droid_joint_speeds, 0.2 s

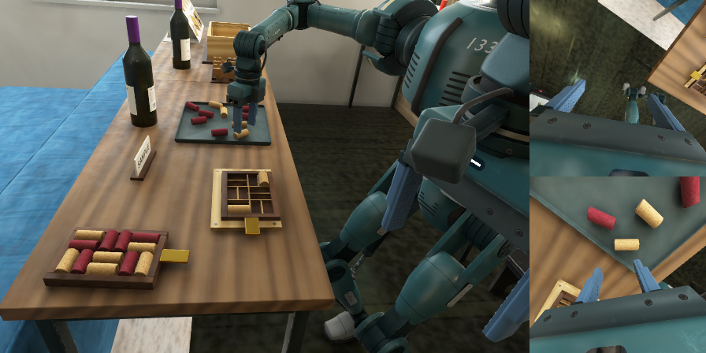R joints 91 71 -100 115 -93 81 99, 398 -323 884, 1 0 -100, -82 -57 -1, 55. L joints -33 132 34 88 125 -85 21, 467 361 1087, 0 0 -100, 0 -100 0, 110. Torso joints 362. Base. Camera 698 490 1302, -35 -75 -56, -93 37 8

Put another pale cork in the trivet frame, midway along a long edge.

[-0.11, 0.25, -0.01, -0.13, -0.04, -0.09, 0.31, 0.50, 0.00, 0.00, 0.00, 0.00, 0.00, 0.00, 0.00, 0.00, 0.000, 0.000, 0.000, 0.00]
